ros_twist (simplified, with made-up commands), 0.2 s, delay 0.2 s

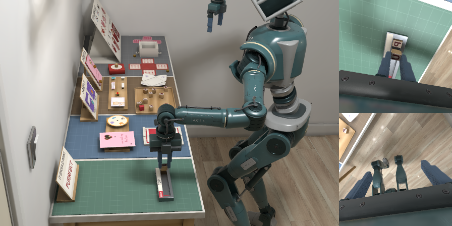R 382 -153 303, 0 0 -100, 0 -100 0, 110. L 183 673 63, -1 0 -100, -81 -58 0, 21. Base. Camera -454 1845 1069, 41 -76 -51, -87 -49 4

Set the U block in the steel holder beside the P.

right_twist: {linear: {x: 0.000, y: 0.000, z: 0.000}, angular: {x: 0.00, y: 0.00, z: 0.00}}
right_gripper: {position: 0.110}
left_twist: {linear: {x: 0.003, y: -0.004, z: -0.037}, angular: {x: 0.00, y: 0.00, z: 0.00}}
left_gripper: {position: 0.011}
cmd_vel: {linear: {x: 0.000, y: 0.000}, angular: {z: 0.00}}
